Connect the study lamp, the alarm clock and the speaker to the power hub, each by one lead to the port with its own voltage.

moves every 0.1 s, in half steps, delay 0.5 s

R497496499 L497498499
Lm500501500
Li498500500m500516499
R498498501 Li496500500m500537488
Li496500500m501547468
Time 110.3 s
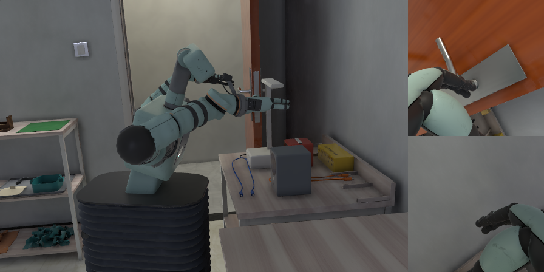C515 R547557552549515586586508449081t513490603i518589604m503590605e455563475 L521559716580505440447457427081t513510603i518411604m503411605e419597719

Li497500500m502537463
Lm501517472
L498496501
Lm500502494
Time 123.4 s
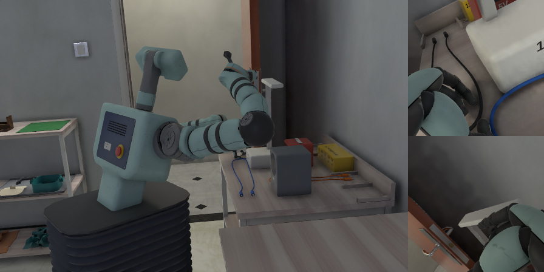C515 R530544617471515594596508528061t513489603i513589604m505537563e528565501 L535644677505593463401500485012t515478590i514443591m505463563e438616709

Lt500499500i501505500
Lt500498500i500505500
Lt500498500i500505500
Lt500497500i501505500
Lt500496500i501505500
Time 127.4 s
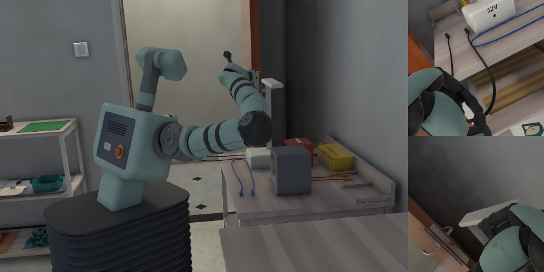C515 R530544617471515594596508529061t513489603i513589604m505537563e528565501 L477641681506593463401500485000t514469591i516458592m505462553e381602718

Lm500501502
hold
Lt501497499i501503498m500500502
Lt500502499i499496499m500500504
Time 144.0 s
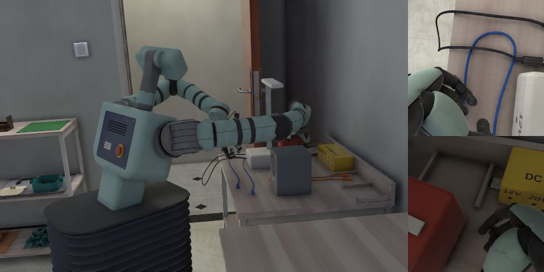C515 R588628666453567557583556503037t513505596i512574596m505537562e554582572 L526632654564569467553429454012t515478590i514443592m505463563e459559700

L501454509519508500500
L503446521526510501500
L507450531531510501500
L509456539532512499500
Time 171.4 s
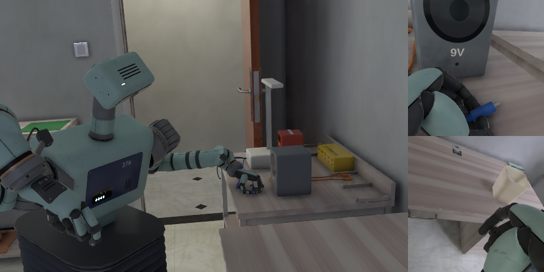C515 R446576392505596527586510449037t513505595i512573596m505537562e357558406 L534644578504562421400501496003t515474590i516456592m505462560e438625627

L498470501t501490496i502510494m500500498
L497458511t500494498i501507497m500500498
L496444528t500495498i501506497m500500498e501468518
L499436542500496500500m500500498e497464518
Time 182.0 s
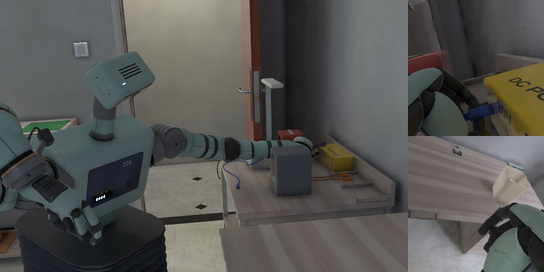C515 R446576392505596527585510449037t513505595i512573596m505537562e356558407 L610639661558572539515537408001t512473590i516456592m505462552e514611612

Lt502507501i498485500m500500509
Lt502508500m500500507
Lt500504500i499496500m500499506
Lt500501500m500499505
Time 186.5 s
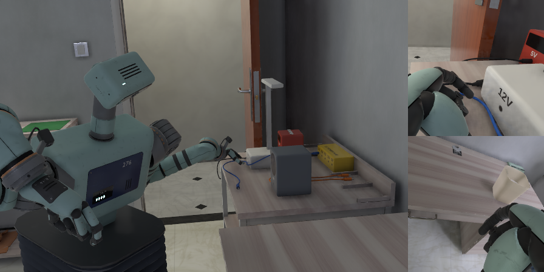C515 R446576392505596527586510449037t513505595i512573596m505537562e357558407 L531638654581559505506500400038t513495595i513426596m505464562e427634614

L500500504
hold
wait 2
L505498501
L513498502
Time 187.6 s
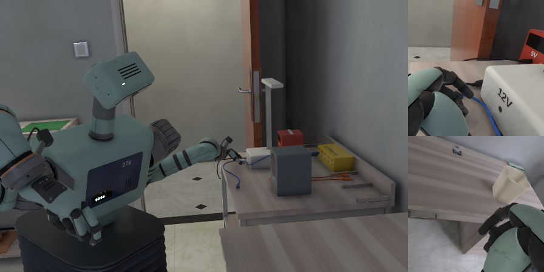C515 R446576392505596527586510449037t513505595i512573596m505537562e357558407 L532638654581559505506500400038t513495595i513426596m505464562e428635614

L546502503t503500500
L553502503
L550502503t506500501e548504514
L534502503t506501501i502501500e531500509
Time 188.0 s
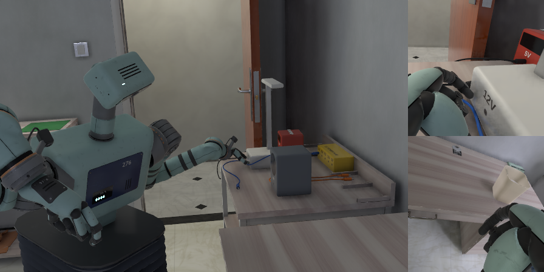C515 R446576392505596527586510449037t513505595i512573596m505537562e357558407 L537638654581559505506500400038t511495595i512426596m505464562e433636616

Lt506501501
Lt506501501i502501500
hold
L502498499i501501501
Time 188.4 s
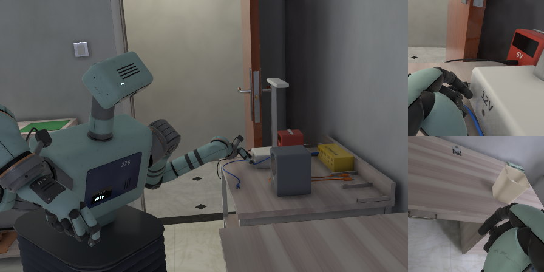C515 R446576392505596527586510449037t513505595i512573596m505537562e357558406 L544638655581559505506500400037t509494594i512426596m505464562e441637618

L490494499t506501501
L478484499
L467466499t501500500
L462452495t497497497i499502497
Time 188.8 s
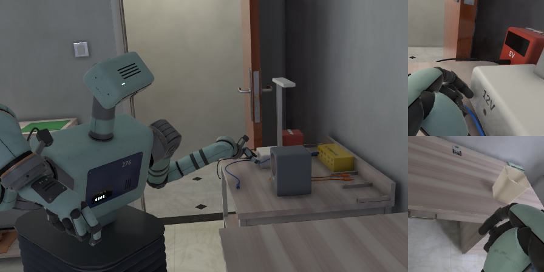C515 R446576392505596527586510449037t513505595i512573596m505537562e357558406 L548638655581559505506500400037t512495595i513426596m505464562e444637619

L466452469499496505500t496492495i499507495e489486509
L470460453498494513500t498488495i500511495
L469474499499492514500t500489497i501510498
L468486561499492517500t500494499i501505500
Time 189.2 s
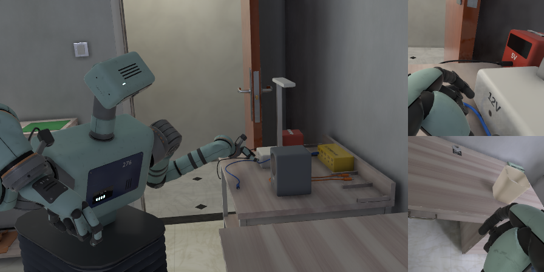C515 R446576392504596527585510449037t513505595i512573596m505537562e357558407 L545636655581559505506500400038t517496596i514427596m505464562e442637619

L471492592497492518500i501505500
L477498598498490515500i501504500
L490510585499490514500i500504500
L501524564498492513500t500498500
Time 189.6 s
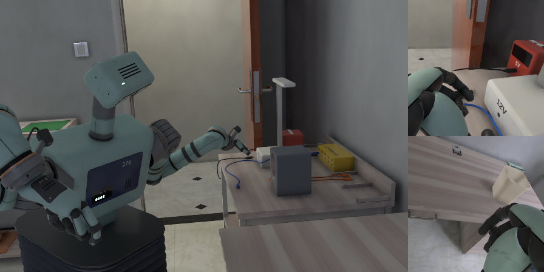C515 R446576392505596527586510449037t513505595i512573596m505537562e357558407 L537627649577563507509500400024t514487591i513436592m505464562e439634620

L508532537499496510500t501496500
L509532515500498504500t500497499i500504499
L505520504501498502500t500499500i500500499e506504499
Lt500498499i500502499
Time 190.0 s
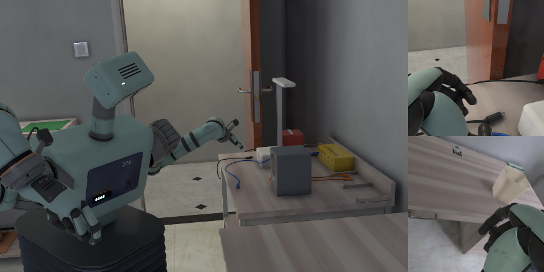C515 R446576392505596527586510449037t513505595i512573596m505537562e356558407 L532626666569572510515500401017t514482591i514441592m505464562e438626626

Lt500499500i500498500
hold
L503500501
L511512503
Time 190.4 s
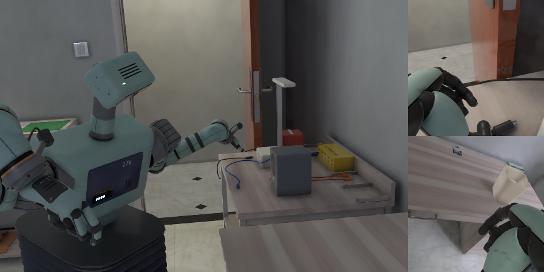C515 R446576392505596527586510449037t513505595i512573596m505537562e357558407 L533633675563577512518500402012t514479590i514445591m505464562e442625628

L521524504500498500500
L526528505
L525528506
L519526505
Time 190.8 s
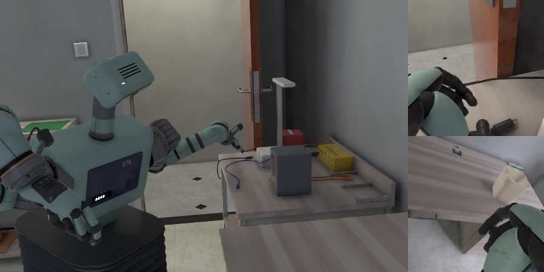C515 R446576392505596527586510449037t513505595i512573596m505537562e357558407 L533634675563577512519500402012t514478590i515443591m505464562e442625628

L511522503
L503516501
L498512501
hold
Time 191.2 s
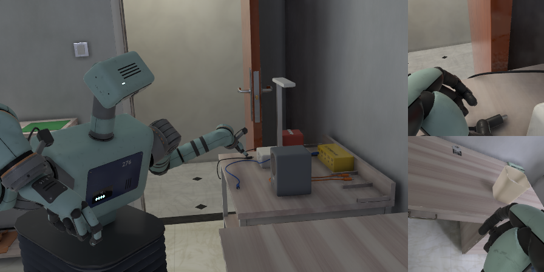C515 R446576392505596527586510449037t513505595i512573596m505537562e357558407 L538639676563577513520500402012t514478590i515443591m505464562e446627628

hold
Lt500498500i500502500
Lt500495501i500504501
hold
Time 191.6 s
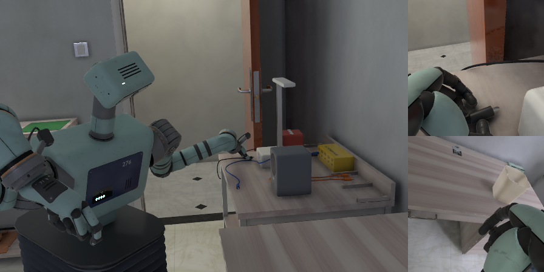C515 R446576392505596527586510449037t513505595i512573596m505537562e357558407 L541644676563577513520500402012t514478590i515443591m505464562e448629627

Li500504500
Li500505500
Li501505500
Lt499497499i501505500
Li501505500
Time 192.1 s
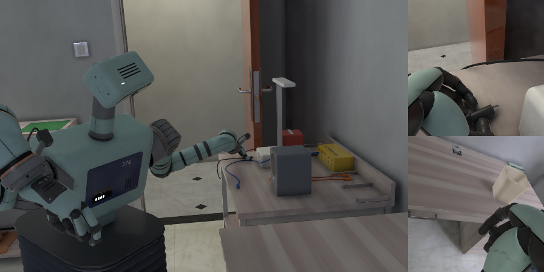C515 R446576392505596527586510449037t513505595i512573596m505537562e357558407 L540644676563577513520500402009t515476591i515445591m505464562e448629626

Lt499501499i500501500
Lt499497498i500504498
Lt500492496i501507496m500500498
Lt500489496i502509495m500500497
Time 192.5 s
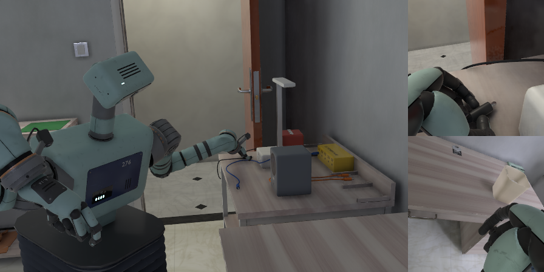C515 R446576392505596527586510449037t513505595i512573596m505537562e357558407 L540644676563577513520500402005t516474591i515450592m505464562e448629626

Lt500490496
Lm500500497
Lt500490496
Lm500500497
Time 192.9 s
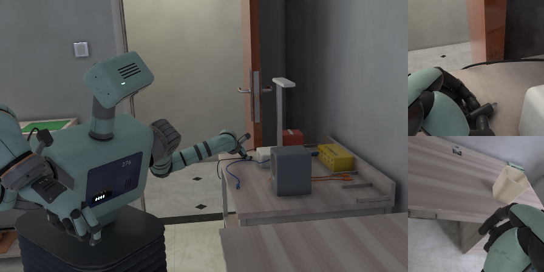C515 R446576392505596527586510449037t513505595i512573596m505537562e357558407 L540644676563577513520500402004t516475590i516452592m505464562e448629626

Li499509495
hold
L499498503t500489496m500500498
L499492503i499510494m500500498
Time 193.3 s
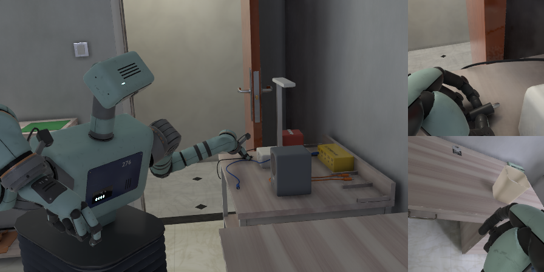C515 R446576392505596527586510449037t513505595i512573596m505537562e357558407 L540644676563577513520500402002t516473590i518453591m505464558e448629626

L498482501t501489495m500500498
L498470501t501492497i499508496m500499498
L494460501499502498500t501495498i498505497
L487452501495508496500e483474515
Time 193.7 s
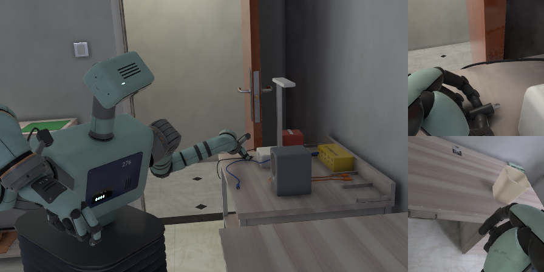C515 R446576392505596527586510449037t513505595i512573596m505537562e356558407 L540644676563577513520500402002t515473590i518454592m505464556e448629626

L475446513493514492500e465466516
L458440532491520489500i501506497e451456515
L447442548487522487500e447452513
L442450562487524487500t502493497i502507496e454456509
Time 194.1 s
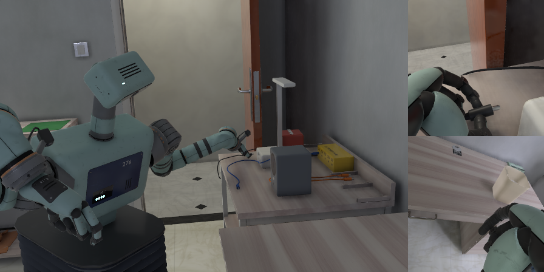C515 R446576392505596527586510449037t513505595i512573596m505537562e357558407 L540641676563577513520500402001t514472590i518453592m505463554e448628627

L440458571489524486500t501494498i501506497e467462508
L441458572489524486500i501507496e477462509
L442454571490524487500i500506497e496462516
Re502502499 L447444564490524487500e514460520
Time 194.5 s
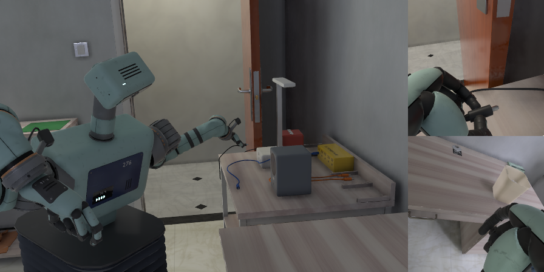C515 R446576392505596527586510449037t513505595i512573596m505537562e357558407 L534628680568573500508493401002t514472590i515453592m505463553e441621630

L458432551489524486500e524452525
L469418537489522486500e530442527
L479414524488522488500e536434525
L487418513491520489500e536438521
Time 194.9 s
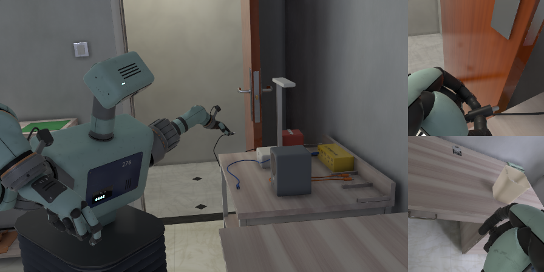C515 R446576392505596527586510449037t513505595i512573596m505537562e357558407 L523620693573566483491485402002t514472590i516453592m505463553e434611633

L492438507493514492500
L495470503
L497490502499502498500
hold
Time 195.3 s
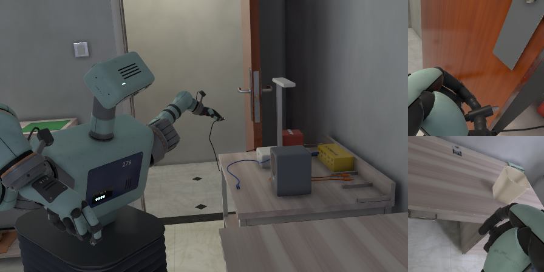C515 R446576392505596527586510449037t513505595i512573596m505537562e357558406 L513603705575555462469478407002t513473590i515453592m505463553e438600638

hold
hold
hold
hold
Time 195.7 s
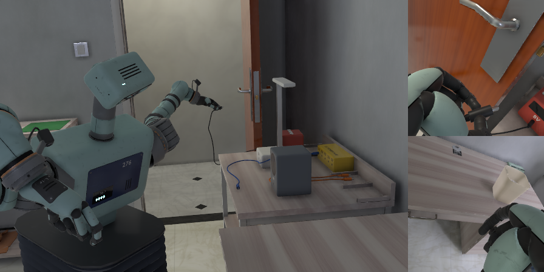C515 R446576392505596527586510449037t513505595i512573596m505537562e357558406 L512592705573550453460476412002t513472590i515453592m505463553e444590641

hold
hold
L498498501
hold
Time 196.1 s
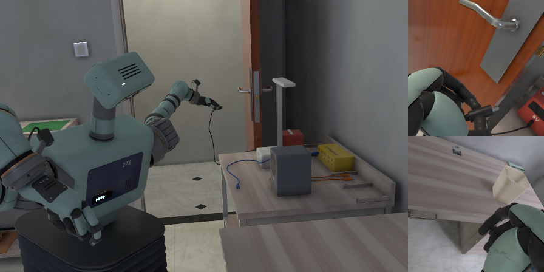C515 R446576392505596527586510449037t513505595i512573596m505537562e357558406 L512592705573550453459476412002t513472590i515453592m505463553e445590641

hold
hold
hold
hold
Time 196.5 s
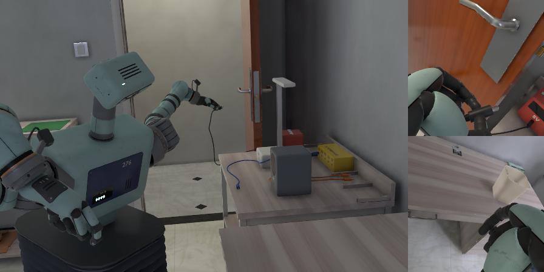C515 R446576392505596527586510449037t513505595i512573596m505537562e357558406 L512592705573550453459476412002t513472590i515453592m505463553e444590641

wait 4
L525486492
L554472485
L570466473
L576466460
L567476444i501507496
L554488426t501493497i502508496
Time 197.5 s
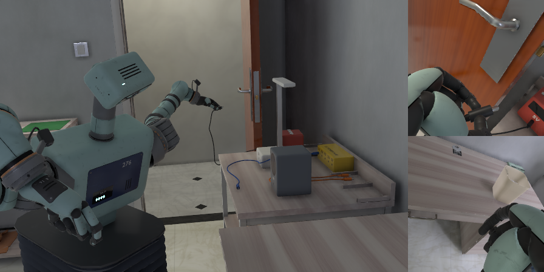C515 R446576392505596527586510449037t513505595i512573596m505537562e357558406 L512592705573549453459476412002t513472590i515453592m505463553e445590641

L540500414t501492497i502509495e470528492
L529510408t501491496i502510494e466530490
L528518409500500500500t501489495e468528489
L525522417498500501500i501511493
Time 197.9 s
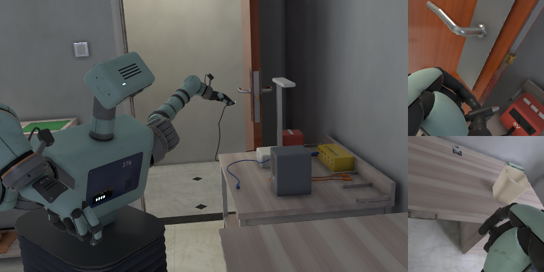C515 R447576392504596527586510449037t513505595i512573596m505537562e357558406 L528586698573550453459476412002t513472590i515453592m505463553e448588642

L514514450
L502504485t503488494
L497498499t503490495i502509494
Lt502493497i501506496
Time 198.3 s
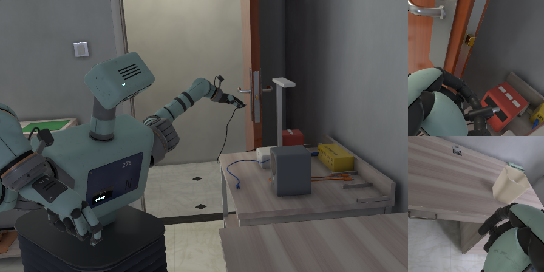C515 R446576392505596527586510449037t513505595i512573596m505537562e357558406 L538587679573550454460477411002t513472590i517454592m505463553e442592640

Lt502495498i501505497
hold
L485492509501500497500
L462482522501500495500
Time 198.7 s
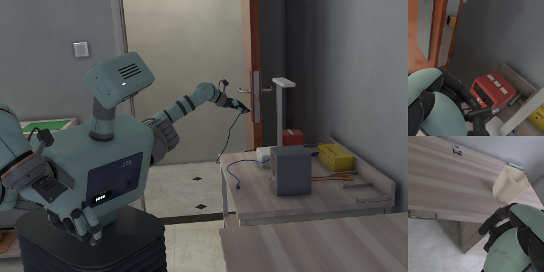C515 R446576392505596527586510449037t513505595i512573596m505537562e357558407 L541590669573550454461476411002t512472590i516454592m505463553e439595639

L442474535504502491500
L428470543506502490500
L420468545506500487500e472512489
L417466544506500487500e474512488
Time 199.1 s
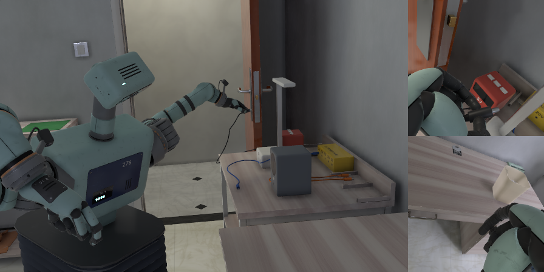C515 R446576392505596527586510449037t513505595i512573596m505537562e357558407 L540590669573550453460476412002t512473590i516454592m505463553e439595639

L417466540506502487500t502493497i501506497e475504489
L414466535505502488500t502492497i501507497e474502488
L410466528505502488500t502491496i501508496e473504486
L409468519506502487500t502490496i502509495
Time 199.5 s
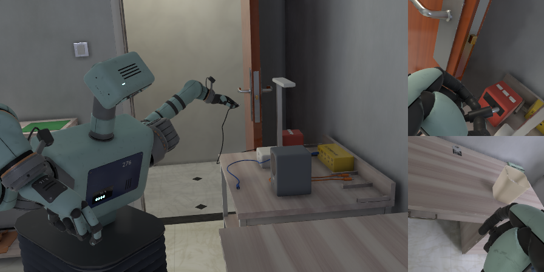C515 R446576392505596527586510449037t513505595i512573596m505537562e357558407 L527584678576546455458482411002t512473590i516454592m505463553e433596637

L408468513506500487500t502489495i502510494
L408468510505500488500t503488494
L409468507506502490500i501511493
L408468506507502489500
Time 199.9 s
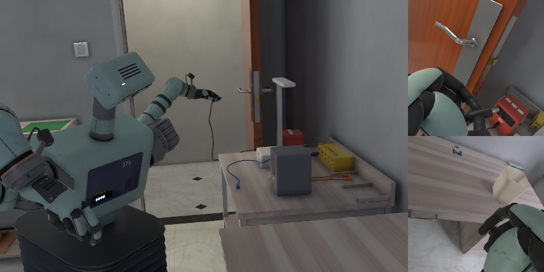C515 R446576392505596527586510449037t513505595i512573596m505537562e357558406 L508577686580541456456490411002t512473590i515454592m505463553e427597634

L411472504506502487500
L420474503505502488500e484496489
L444480503
L476490503501500497500
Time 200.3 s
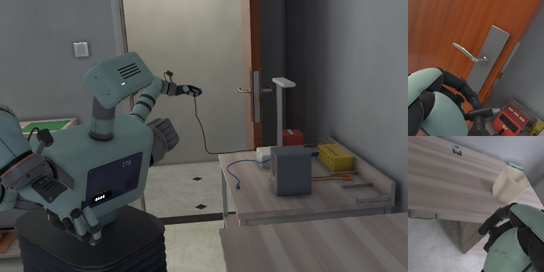C515 R446576392505596527586510449037t513505595i512573596m505537562e357558406 L488570688583535457455498411001t512472590i517454592m505463553e420597631

L495498503t503490495i502509494
Lt502493497i501506497
Lt502494497i501505497
hold
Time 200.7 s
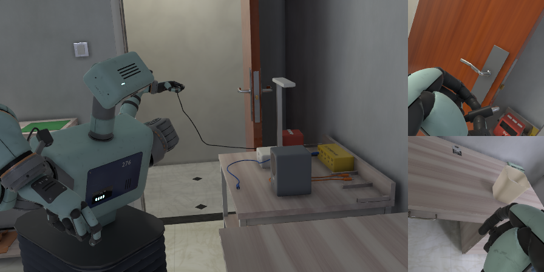C515 R446576392505596527586510449037t513505595i512573596m505537562e357558406 L470564689586530458454506411001t513472590i516454592m505463553e415595628

hold
hold
L501500497
L503502470502502503500
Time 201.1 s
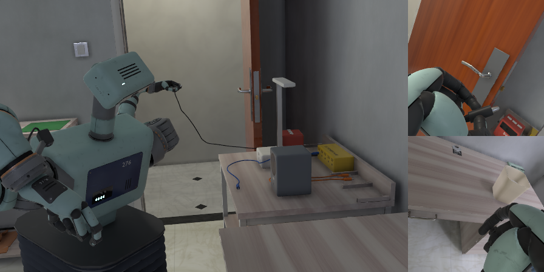C515 R446576392505596527586510449037t513505595i512573596m505537562e357558406 L469563689586529458454507411002t513472590i515454592m505463553e414595627

L505506441502504508500
L508510419503506510500i501506497e477542469
L509512406504508511500t501493497i501507496e482546469
L512514402505508513500t502491496i502508495
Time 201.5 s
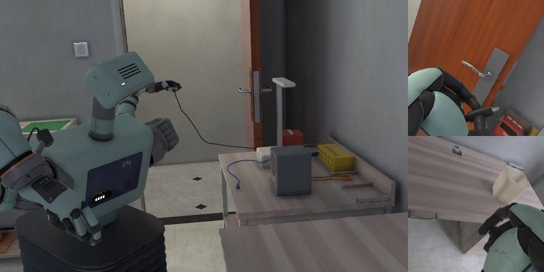C515 R446576392505596527586510449037t513505595i512573596m505537562e357558406 L469563689586529458454507411002t513472590i515453592m505463553e414595627

L517516404505508513500t502490496i502509495
L528518407504508511500t502489495i502510494
L540522411503510512500i501511494e488520477
L556526425504510514500
